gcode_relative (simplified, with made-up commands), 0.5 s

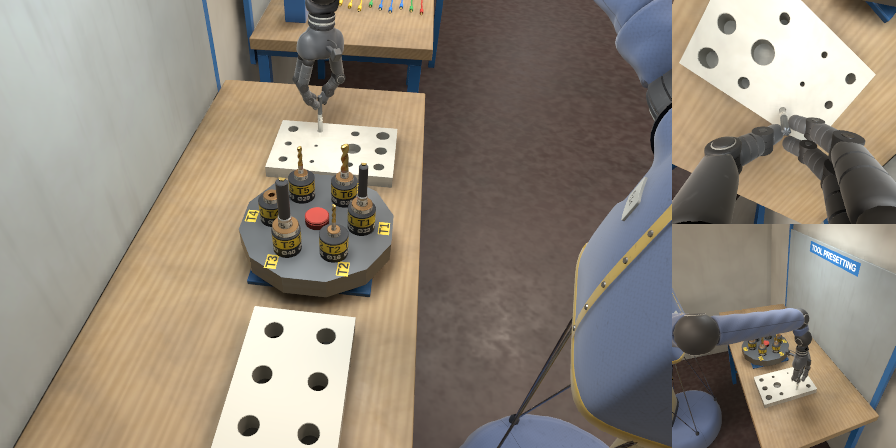R 797 -438 122, 5 4 -100, 70 71 6, 1, tips 0 -12 177, 15 15 179, -15 9 177. Base. Camera 360 629 805, 25 -67 -70, -94 -34 0

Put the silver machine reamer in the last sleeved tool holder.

G91 G1 X-5.3 Y40.7 Z51.6 A0.0 B0.0 C0.0 S0.0
M100 (index) 0.0 -2.0 -0.2
M100 (middle) 0.0 -1.0 0.1
M100 (base) 0.0 0.1 0.0
